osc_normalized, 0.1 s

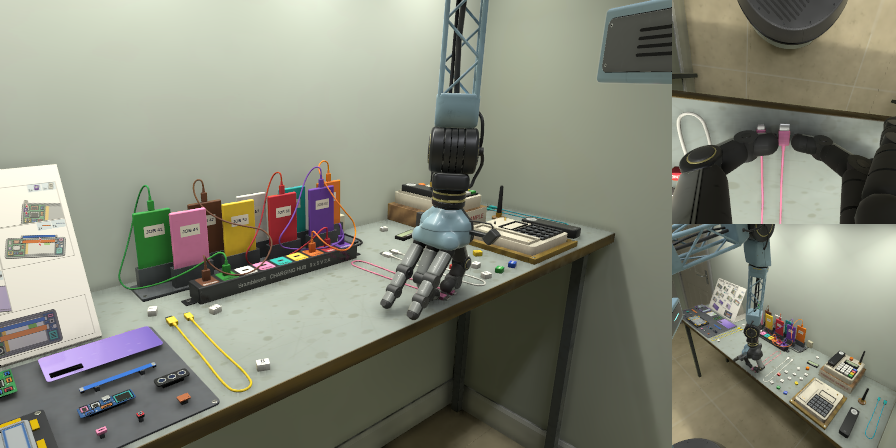R 446 311 827, -2 2 -100, -63 78 3, 15, tips 0 -19 155, 30 125 157, 0 19 160, -30 123 159. Base. Camera -398 589 1231, 95 -9 -29, -9 -100 0

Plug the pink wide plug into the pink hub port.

[0.000, 0.000, 0.000, 0.000, 0.000, 0.000, 0.76, 0.000, 0.010, -0.002, 0.000, 0.000, 0.000, 0.000, -0.007, 0.000, 0.000, 0.000, 0.000, 0.000, 0.000, 0.000]
